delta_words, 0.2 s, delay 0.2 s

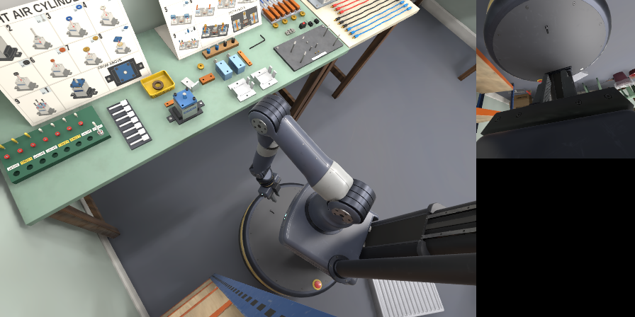R 328 1139 304, 50 81 -31, 53 0 85, 24. Base. Camera 1608, 12 91 39, 99 -13 0

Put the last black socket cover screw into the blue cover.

R right 21 down 91 near 15 ccw 1 B500500500
